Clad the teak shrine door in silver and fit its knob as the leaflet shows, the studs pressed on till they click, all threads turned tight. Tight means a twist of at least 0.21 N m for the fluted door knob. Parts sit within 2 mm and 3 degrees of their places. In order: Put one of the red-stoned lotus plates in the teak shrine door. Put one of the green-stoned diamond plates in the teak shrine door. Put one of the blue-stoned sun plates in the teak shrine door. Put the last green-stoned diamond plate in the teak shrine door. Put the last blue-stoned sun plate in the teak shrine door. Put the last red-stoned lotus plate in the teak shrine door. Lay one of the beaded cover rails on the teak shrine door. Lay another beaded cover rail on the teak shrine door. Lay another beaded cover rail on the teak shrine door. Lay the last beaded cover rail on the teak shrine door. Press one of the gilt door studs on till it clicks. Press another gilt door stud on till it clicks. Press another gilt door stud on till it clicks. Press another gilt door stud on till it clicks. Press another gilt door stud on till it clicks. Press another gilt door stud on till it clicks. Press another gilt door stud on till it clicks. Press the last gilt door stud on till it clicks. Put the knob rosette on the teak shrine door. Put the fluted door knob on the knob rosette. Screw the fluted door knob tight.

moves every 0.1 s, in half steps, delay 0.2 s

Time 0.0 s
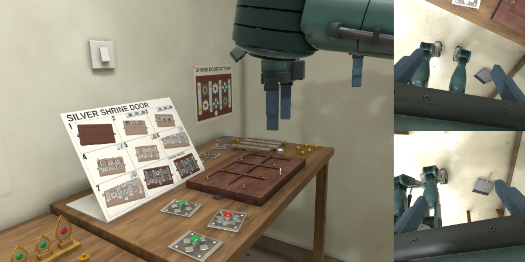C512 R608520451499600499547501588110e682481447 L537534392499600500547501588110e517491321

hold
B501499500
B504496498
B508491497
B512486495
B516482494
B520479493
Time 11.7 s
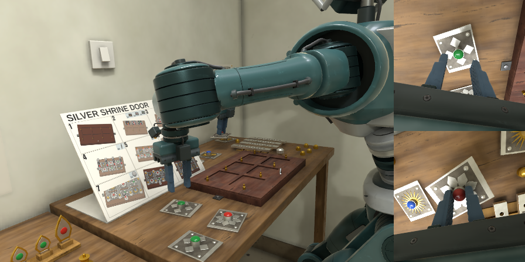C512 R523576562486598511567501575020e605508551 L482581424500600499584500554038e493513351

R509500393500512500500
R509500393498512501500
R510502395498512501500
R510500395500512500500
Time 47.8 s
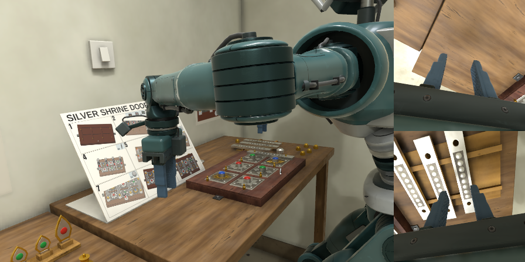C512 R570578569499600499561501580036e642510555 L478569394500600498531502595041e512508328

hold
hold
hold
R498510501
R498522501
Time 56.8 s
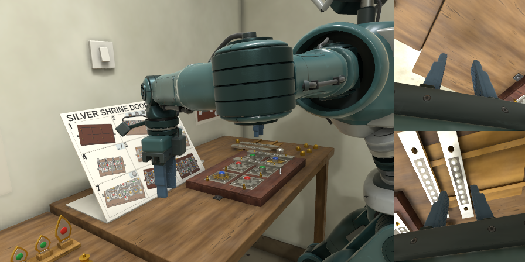C512 R563580559499600500561501579036e638511556 L478569394500600499531502595041e512508328

R500540500
R500526500
hold
R500502500
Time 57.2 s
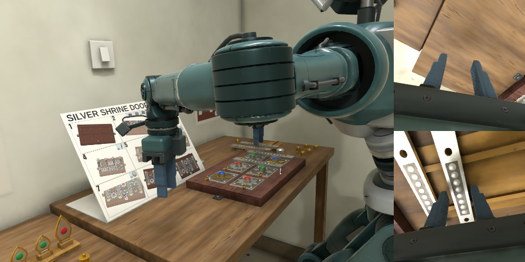C512 R563590559499600500561501579036e636514556 L478569394500600498531502595041e512508328

R498500501500500500464
hold
hold
hold
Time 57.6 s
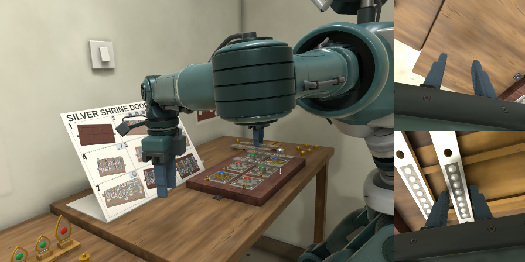C512 R563590559499600500561501579030e636514556 L478569394500600498531502595041e512508328

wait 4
R500498500
R500482500
R499462496
R493442477
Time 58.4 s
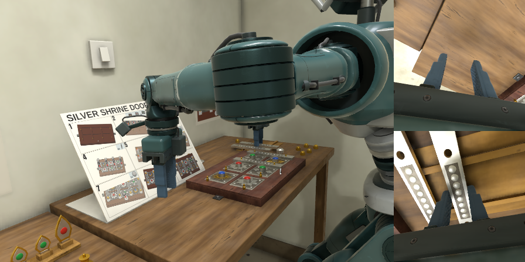C512 R563589559499600500561501579027e636514556 L478569394500600498531502595041e512508328

R487434456
R477454432
R469480413e461488502
R467494406
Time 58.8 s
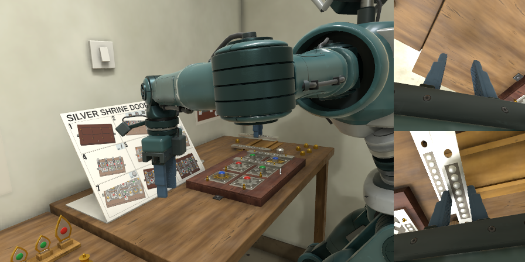C512 R560577549499600500561501579027e635510556 L478569394500600498531502595041e512508328

R468498403
R466500404
R466500404
R466500404
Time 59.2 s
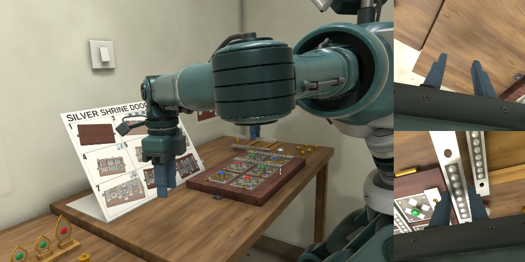C512 R554576531499600499561501579027e626510556 L478569394500600498531502595041e512508328

R468500403
R468500401
R466500404e417500467
R466500404e420498464
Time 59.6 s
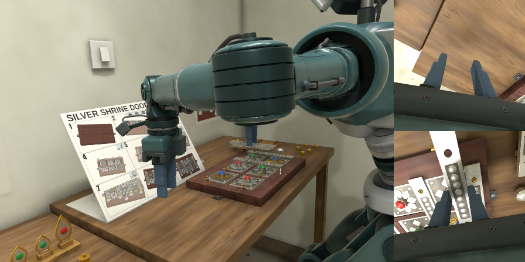C512 R545576506500600499561501579027e605512551 L478569394500600498531502595041e512508328

R466498404
R466500404
R466500404
R467504406
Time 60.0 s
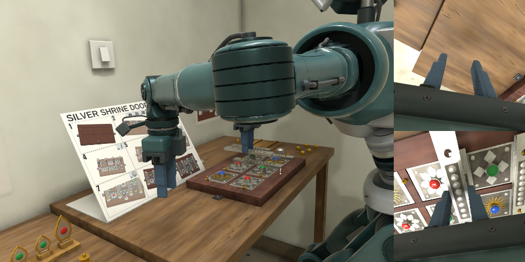C512 R538576487500600499561501579027e591512545 L478569394500600498531502595041e512508328

R471508413
R482518441
R491524469
R495516489
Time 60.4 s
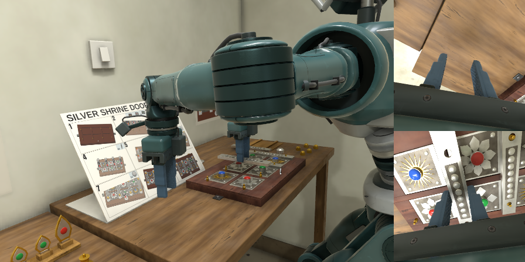C512 R531578468500600499561501579027e575514531 L478569394500600498531502595041e512508328

hold
hold
hold
hold
hold
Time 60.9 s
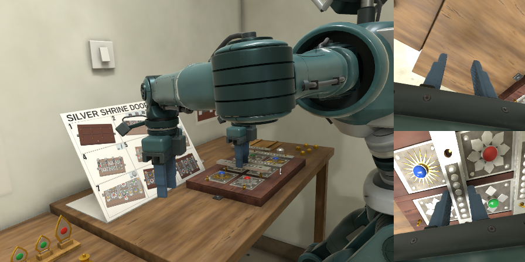C512 R531581465500600498561501579027e572516528 L478569394500600498531502595041e512508328

R501500502
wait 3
R500506500
R501514502
R501522502
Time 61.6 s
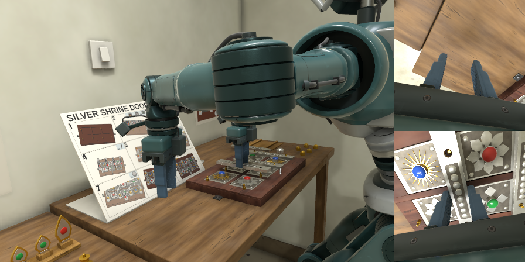C512 R531581466500600498561501579027e572516528 L478569394500600498531502595041e512508328

R500524500
R500520500
R500512500
R498506501
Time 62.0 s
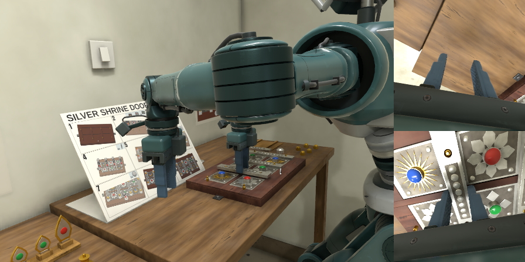C512 R531586466500600498561501579027e572518528 L478569394500600498531502595041e512508328

hold
hold
R500504500500500500512
hold
hold
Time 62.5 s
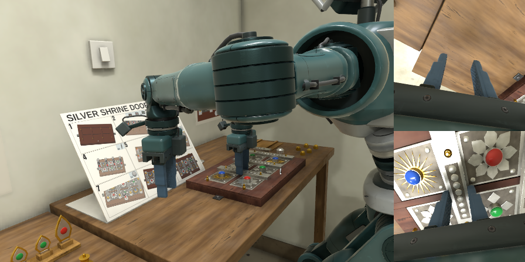C512 R531587466500600498561501579028e572519528 L478569394500600498531502595041e512508328

hold
R500496500
R500480500
R501466504
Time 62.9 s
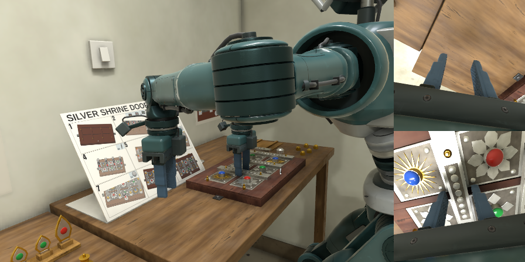C512 R531587466500600498561501579039e572519528 L478569394500600498531502595041e512508328

R506460521500500500497
R512460545
R517472570
R522488587
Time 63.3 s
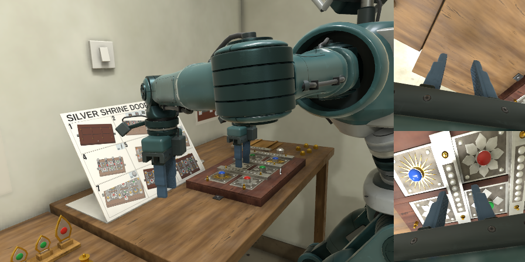C512 R532579471500600498561501579039e576514532 L478569394500600499531502595041e512508328

R525496595
R525498595
R525500595
R525500597
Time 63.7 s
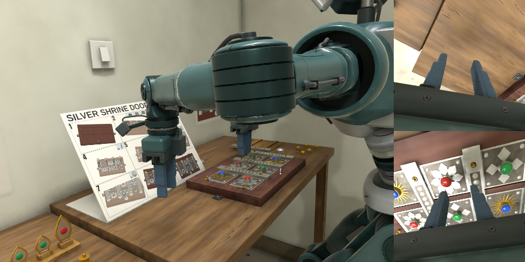C512 R537577491499600498561502579036e591512544 L478569394500600499531501595041e512508328

R525500595500498500500
R523500595
R523500597
R525500597
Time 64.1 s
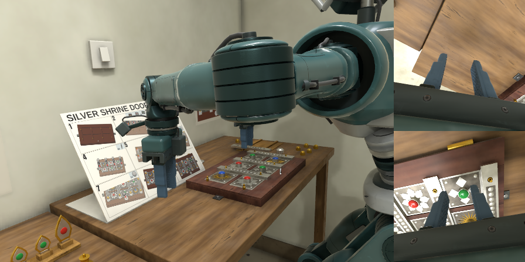C512 R543577512499600498560502580036e607512552 L478569394500600499531501595041e512508328

R525500595e554490513
R524500593
R522500594
R523504589
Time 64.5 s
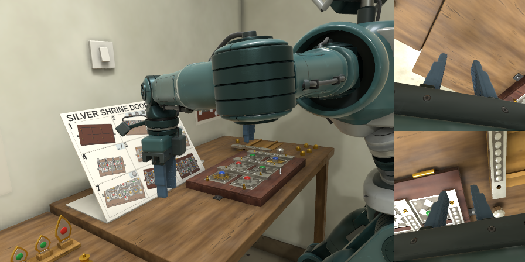C512 R548577531499600499560502580036e618510555 L478569394500600499531502595041e512508328

R518512566
R509516537
R503510516
R501504504
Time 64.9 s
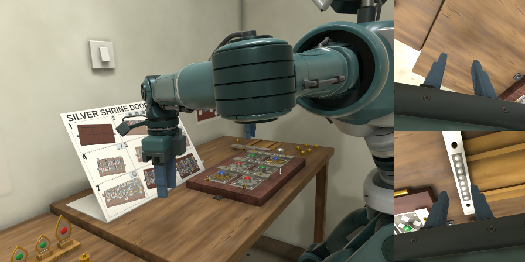C512 R552579548499600499560502580036e627511556 L478569394500600498531502595041e512508328

hold
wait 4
R499500498
hold
hold
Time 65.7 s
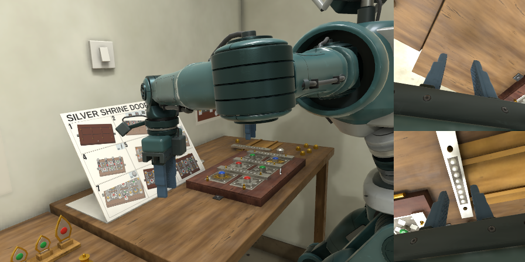C512 R553580549499600499560501580036e627511556 L478569394500600498531502595041e512508328

hold
R498510501
R498522501
R500538500
R500546500
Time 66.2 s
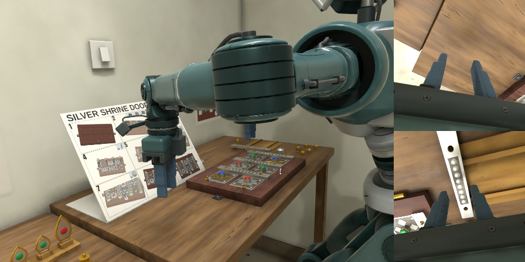C512 R552581549499600499560501580036e626512556 L478569394500600498531502595041e512508328

R498538501
R499524502
R501512502
hold
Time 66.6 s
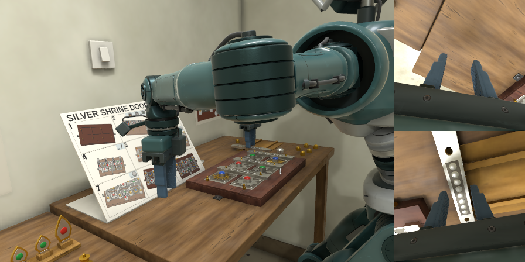C512 R552589549499600499560501580036e625515555 L478569394500600498531502595041e512508328

hold
R500500500499500498464
hold
hold
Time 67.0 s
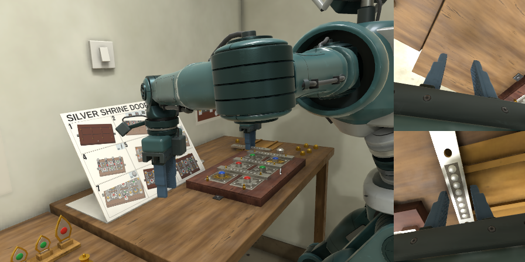C512 R552591549499600499560501580036e625516555 L478569394500600498531502595041e512508328

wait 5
R500496500
R499480498
R499460496
R494442479
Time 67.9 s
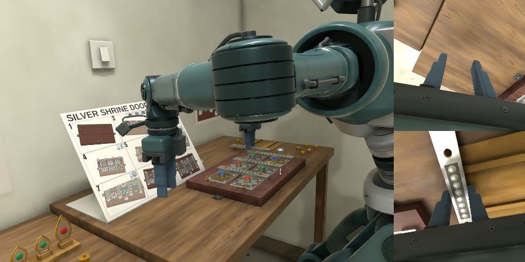C512 R552590549500600499560501580027e625515555 L478569394500600498531502595041e512508328

R485436457
R475454430e468480497
R469480411500500500500e452488494
R466494404e440494489
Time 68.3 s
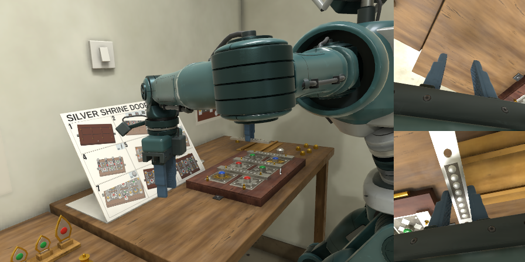C512 R551579544499600499560501580027e624512556 L478569394500600498531502595041e512508328

R466498404
R466500402
R466500402
R466500402
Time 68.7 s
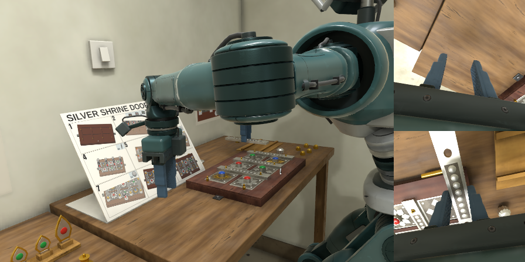C512 R542576521500600499560501580027e608510552 L478569394500600498531502595041e512508328

R466500404
R464500404
R464500404
R464500402501500502500
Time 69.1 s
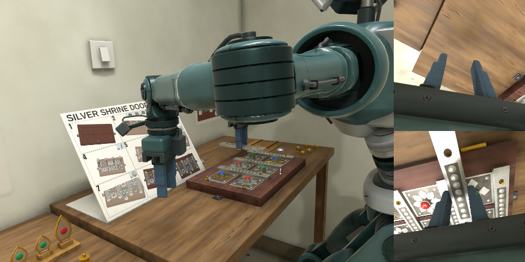C512 R534576499500600499560501580027e591512544 L478569394500600498531502595041e512508328

R466498402
R466498404
R466500404
R466500402
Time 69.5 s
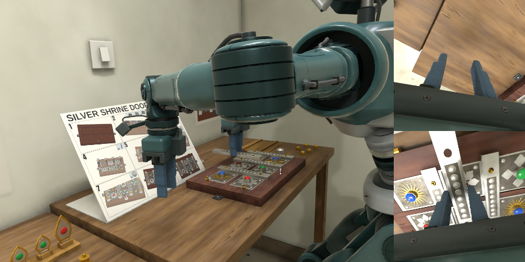C512 R526576477500600499561501580027e575513531 L478569394500600498531502595041e512508328

R466500402
R467504406
R469508413
R477518440
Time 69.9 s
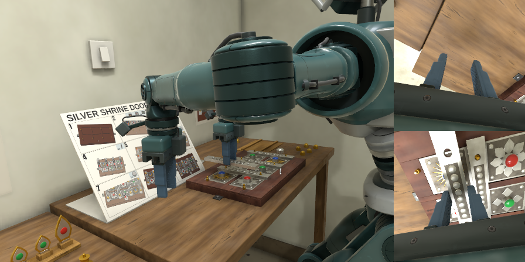C512 R518577455500600499561501580027e562514513 L478569394500600498531502595041e512508328

R488524468
R497518490498502501500
hold
hold
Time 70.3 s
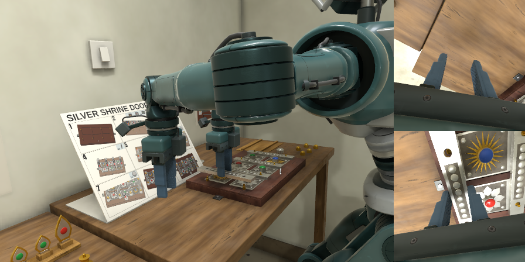C512 R514580444500600499561501580027e559516505 L478569394500600498531502595041e512508328

R500498500
R500500500
R498506501
R498514501500498500500
R500522500
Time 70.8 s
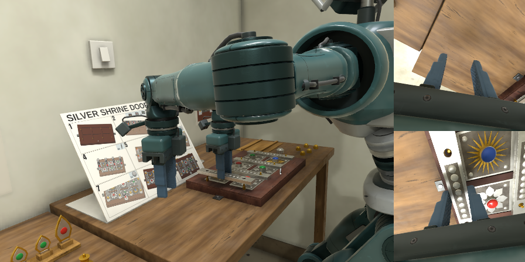C512 R514581444500600498561502579027e559517505 L478569394500600498531502595041e512508328

R500524500
R500520500
R500514500
hold
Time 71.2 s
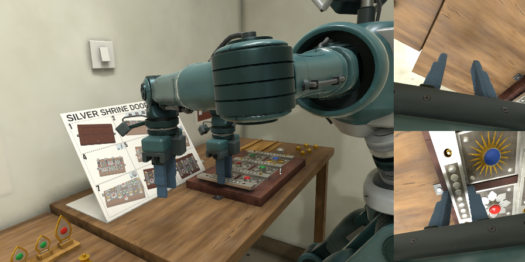C512 R514585444500600498561501580027e559519505 L478569394500600498531502595041e512508328

R500502500
hold
hold
R500502500500500500512
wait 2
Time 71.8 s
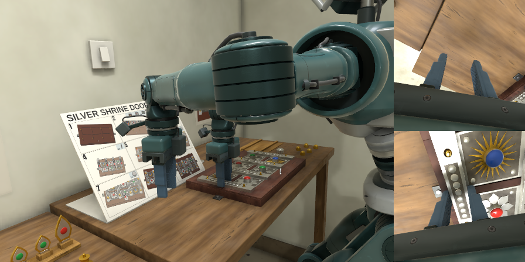C512 R514587444500600498561501580027e559520504 L478569394500600498531502595041e512508328

hold
R500490500
R500472500
R498458513500500500496
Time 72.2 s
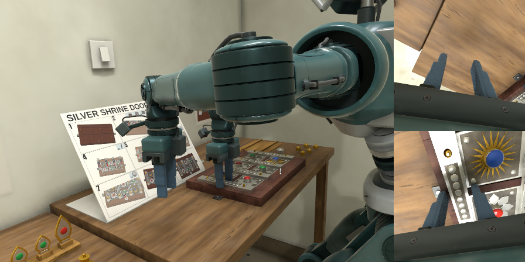C512 R514587444500600498561501580039e559520504 L478569394500600498531502595041e512508328

R497454539
R493464567502498501500
R490482589503496503500
R489494600503496503500
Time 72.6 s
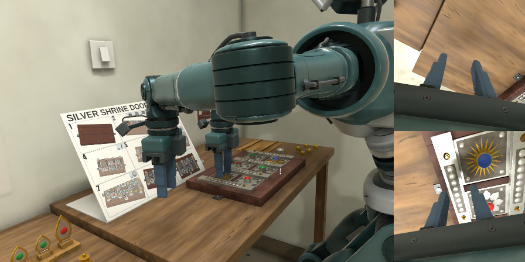C512 R514579448500600498560502580035e560516508 L478569394500600499531502595041e512508328

R488498604503496503500
R486500605503494503500
R487500602504494505500
R487500602504494505500
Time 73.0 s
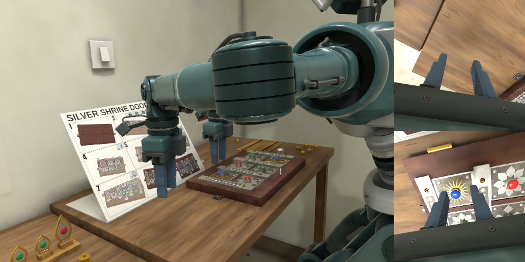C512 R512577469497600500558501581035e567513521 L478569394500600499531502595041e512508328

R487500602504494505500
R486500605504494507500
R486498605504494507500
R483498601504494505500
